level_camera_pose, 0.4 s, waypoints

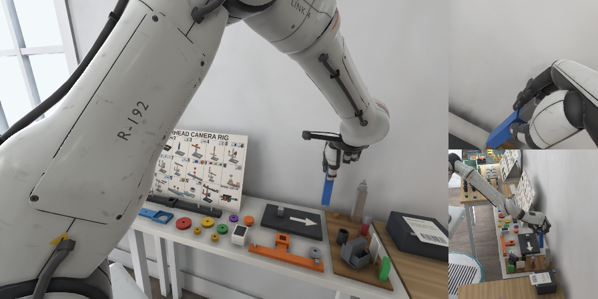R 366 285 628, 12 96 26, 36 -28 89, 21, tips 21 45 177, 34 86 178, 9 87 178, -14 59 81, -31 59 74. Camera 481, 0 31 95, 100 -1 0
R592571407512596526536472589021t500500500i500500500m500500500r500500500l500500500

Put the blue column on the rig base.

R566570406511596525535473589006t503532489i498485495m499486494r500502498l500501498
